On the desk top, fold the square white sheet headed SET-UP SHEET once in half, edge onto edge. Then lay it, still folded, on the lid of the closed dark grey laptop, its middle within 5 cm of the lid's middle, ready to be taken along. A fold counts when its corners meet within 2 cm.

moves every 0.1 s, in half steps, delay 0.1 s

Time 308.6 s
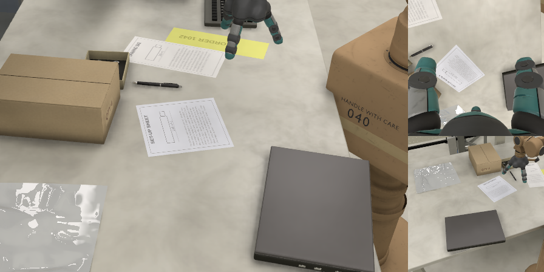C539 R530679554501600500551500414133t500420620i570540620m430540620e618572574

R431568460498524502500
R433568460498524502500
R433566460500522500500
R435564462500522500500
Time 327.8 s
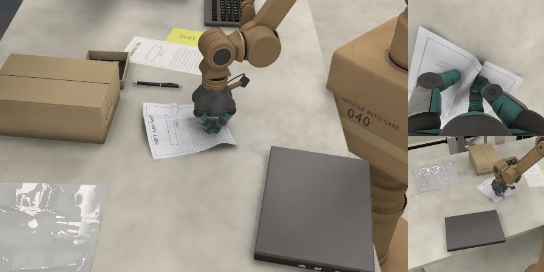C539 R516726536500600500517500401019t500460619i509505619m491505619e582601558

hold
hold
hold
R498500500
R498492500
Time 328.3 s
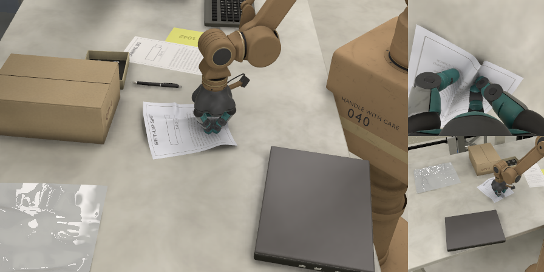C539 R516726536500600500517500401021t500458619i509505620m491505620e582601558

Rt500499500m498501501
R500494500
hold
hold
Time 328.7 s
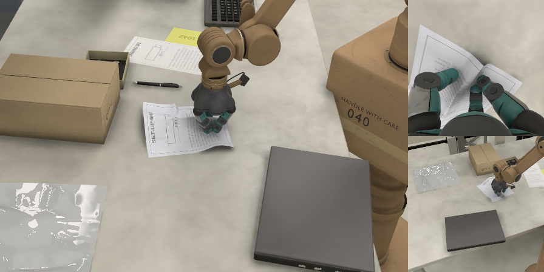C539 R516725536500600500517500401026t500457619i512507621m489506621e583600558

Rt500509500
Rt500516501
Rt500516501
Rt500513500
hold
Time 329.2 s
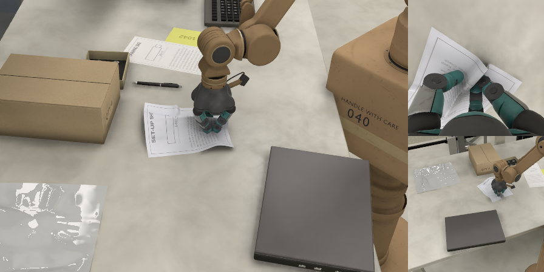C539 R516725536500600500517500401017t500470621i512507621m489507621e583600558

hold
hold
hold
hold
R500486500498500500500
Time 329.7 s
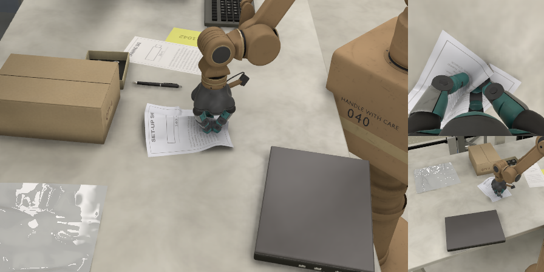C539 R516725536500600500517500401014t500475620i512507621m489507621e583600558

R500474500494500500500
R502478502
R502490502
hold
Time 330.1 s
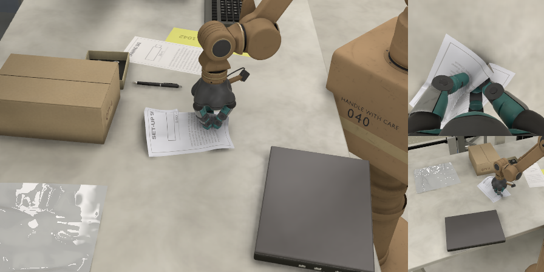C539 R516721536500600497517497401014t500475620i512507621m489507621e585597560

hold
R500500500
Rt500509500
Rt500512499
Rt500512499
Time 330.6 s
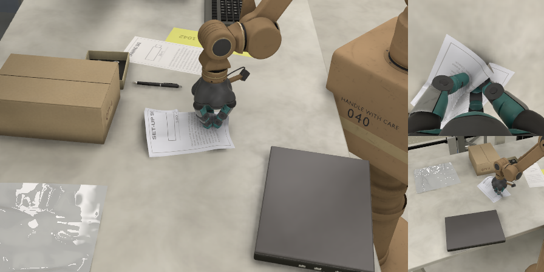C539 R516721536500600497517497401012t500478621i512507621m489507621e585598559

Rt500512497
hold
Rt500503500
hold
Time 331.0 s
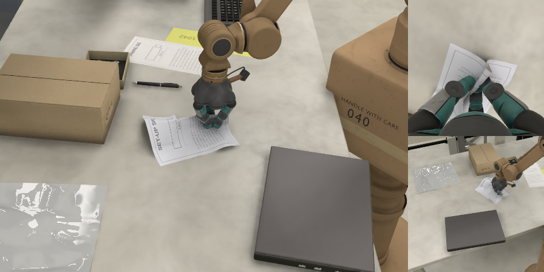C539 R516721536500600497517497401005t500488620i512507621m488507621e585598559

hold
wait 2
Rt500495502
Rt500489503
Rt500489503
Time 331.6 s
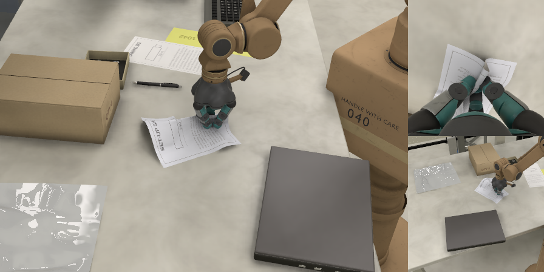C539 R516721536500600497517497401006t500488620i512507621m488507621e585598559

Rt500488502
Rt500488501
Rt500487500
Rt500484500
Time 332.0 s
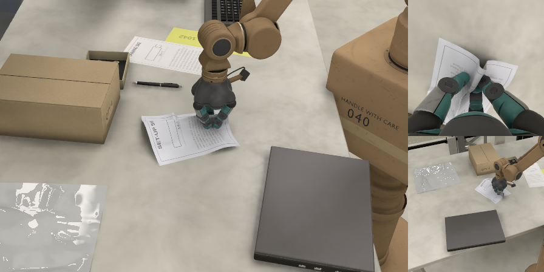C539 R516721536500600497517497401015t500475624i512507621m488507621e585598559

Rt500481500
Rt500478500
Rt500477499
Rt500477497
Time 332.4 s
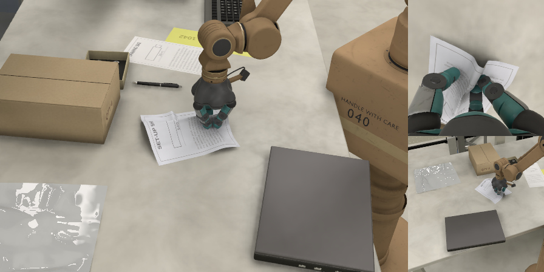C539 R516721536500600497517497401028t500455624i512507621m488507621e585598559

Rt500482496
R500496500
R500474500502500500500
R494450500504500500500
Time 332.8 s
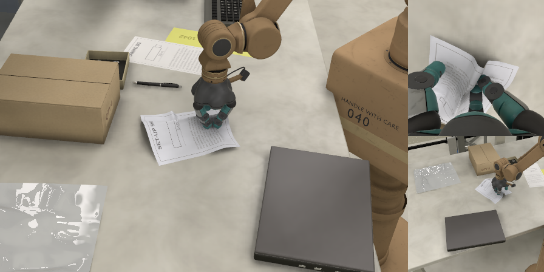C539 R516721536500600497517497401043t500432621i512507621m488507621e585597560

R466450496504500500500
R433466492
R411484490502500502500
R409492490
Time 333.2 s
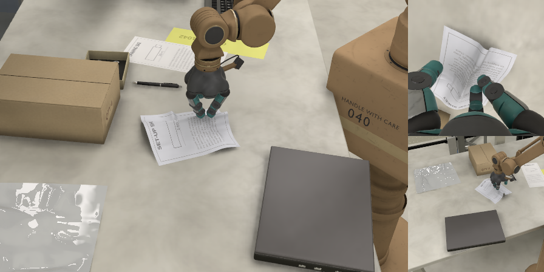C539 R507712535501600500517499401044t500430620i512507621m488507621e585598560

R423496491
R439498494
R464498496
hold
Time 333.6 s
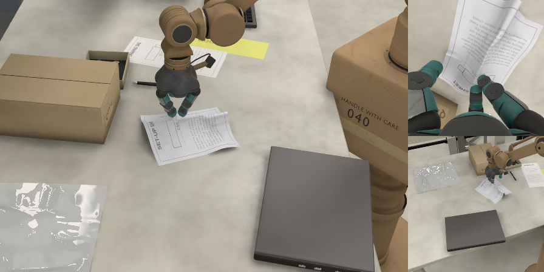C539 R493711533500600500517500401044t500430620i512507621m488507621e580604559

hold
R502500500500500500500
hold
Rt500510500
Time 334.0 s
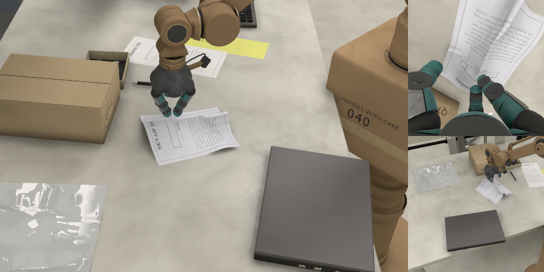C539 R492711533500600500517500401044t500430620i512507621m488507621e579605559

Rt500512500
hold
hold
hold
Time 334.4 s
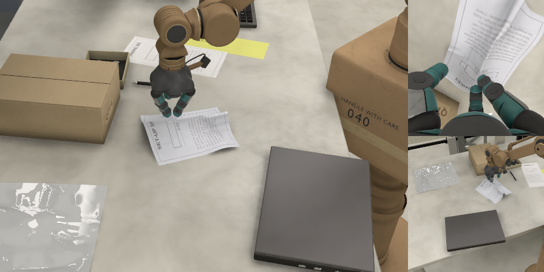C539 R491711533500600500517500401037t500440620i512507621m488507621e579605559

hold
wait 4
R487506483500492500500
R474514464498484500500
R462524446498478500500
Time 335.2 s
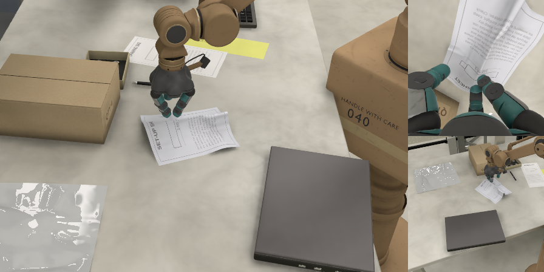C539 R491712532500600500519500402036t500442620i512507621m488507621e578606558

R462532446498478500500
R474542464500486500500
R489548487500494500500
R498542498
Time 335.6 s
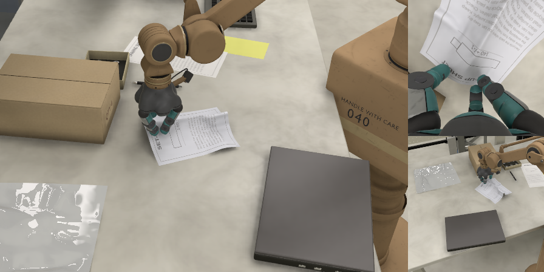C539 R483720521501600500532499405036t500442620i512507621m488507621e572620553

R502530502
R502516500
hold
hold
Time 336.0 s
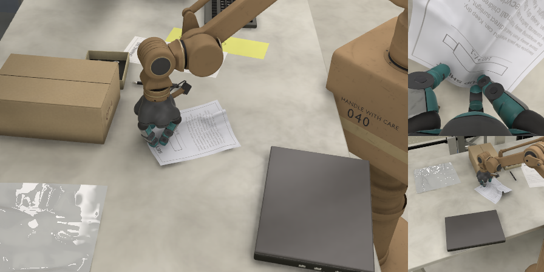C539 R484725521501600499533499405036t500442620i512507621m488507621e571622553

hold
R500500502
hold
hold
R500498502
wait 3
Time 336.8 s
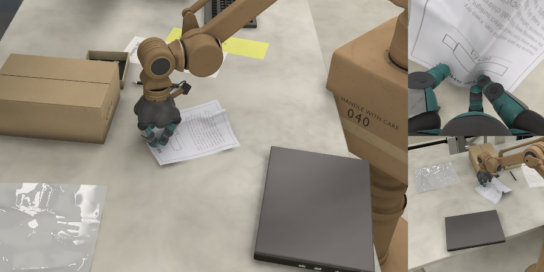C539 R483725522501600499533499405036t500442620i512507621m488507621e571622553

Rt500520500
Rt500521500
hold
hold
hold
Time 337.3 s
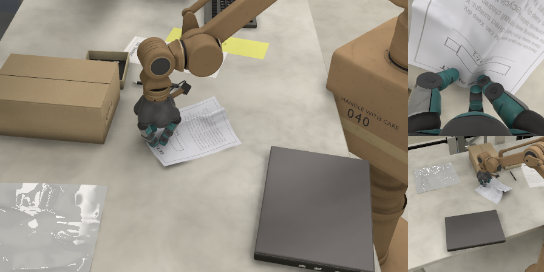C539 R483725522501600499533499405024t500461620i512507621m488507621e571622553

hold
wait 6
R502498498
hold
hold
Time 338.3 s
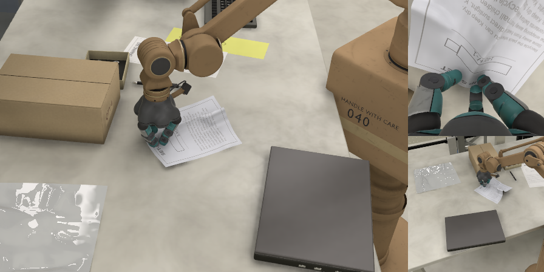C539 R484725521501600499533499405022t500463620i512507621m488507621e571622553

hold
R504466502
R508438503
R508446503
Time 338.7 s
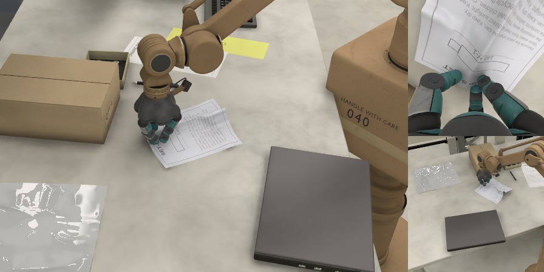C539 R484719522501600499533499405022t500463620i512507621m488507621e573617554

hold
hold
hold
R502498502
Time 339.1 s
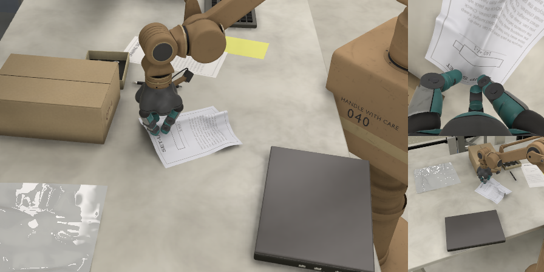C539 R484717522501600499533499405022t500463620i512507621m488507621e574616554

Rt500485500
Rt500471500
R500500500t500471500
Rt500480499
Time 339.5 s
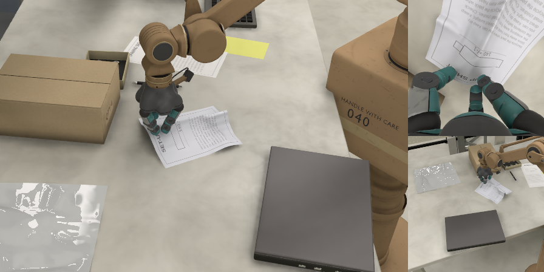C539 R485716522501600499533499405034t500446621i512507621m488507621e574616554

hold
hold
hold
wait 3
R507508491500492500500
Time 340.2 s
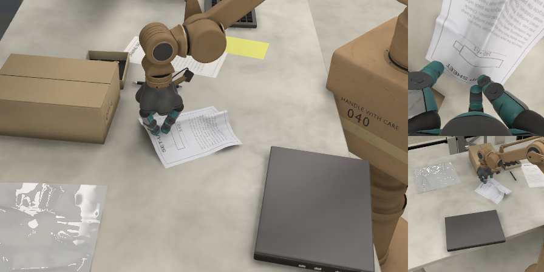C539 R485716522501600499533499405043t500432620i512507621m488507621e574616554

R515518485498484500500
R517532485498484500500
R513544489500488500500
R506540494
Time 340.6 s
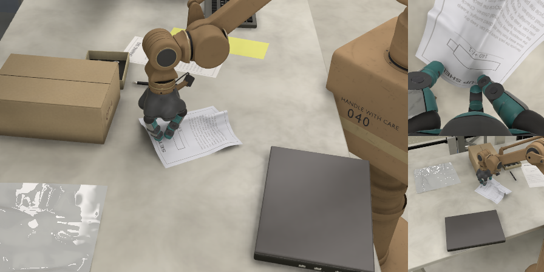C539 R487720520500600498540498408043t500432620i512507621m488507621e574617553

R502530498500498500500
R502514500
Ri499499499m501499499
R500508500m505497497
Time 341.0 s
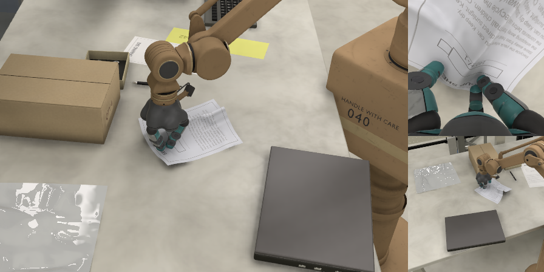C539 R488726519500600498543498410042t500432620i511506621m489507621e573620552

Rm507496496
Ri497498498
Ri494496496m501499499
Ri494496496m498501501
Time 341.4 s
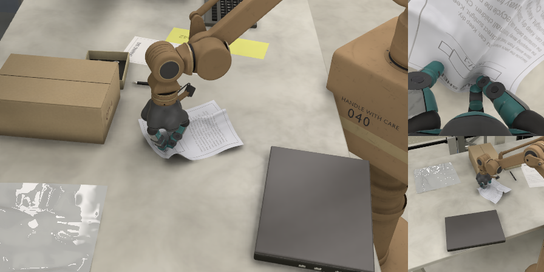C539 R488726519501600499543498410038t500432620i510506620m492505619e573620552

Rt500505500i494496496m497502502
R498504500t500524500i494496496m496502502
Ri497498498
Ri501501501
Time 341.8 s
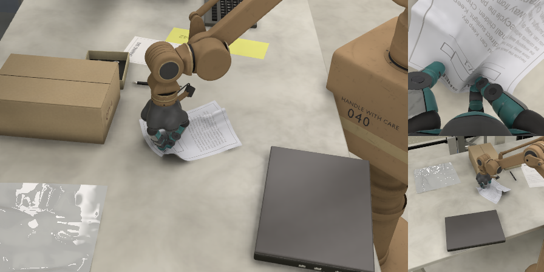C539 R488726519501600499543499410034t500436620i508504619m491505619e573620552

Rt500517498i503502502
Rt500518497
Rt500519496i503502502
R500504500t500503500
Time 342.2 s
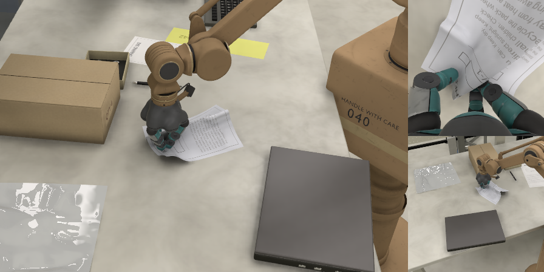C539 R488726519500600500543500410020t500459619i509505619m491505620e573620551

Rt500493502
Rt500489502i504502502
Ri505503502
Rt500495501i503502502
